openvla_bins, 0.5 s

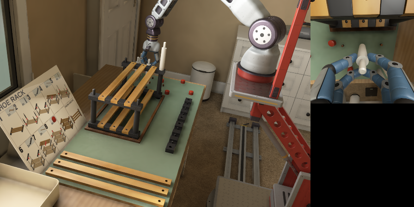R -32 -218 1829, -11 86 50, -96 -22 17, 18, tips 18 -16 146, 18 18 146, -18 4 142, -18 -6 142. Base. Camera 855, 11 -87 -49

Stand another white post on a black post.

132 70 90 128 128 128 6 128 128 128 128 128 128 128 128 128 128 128 128 128 128 128
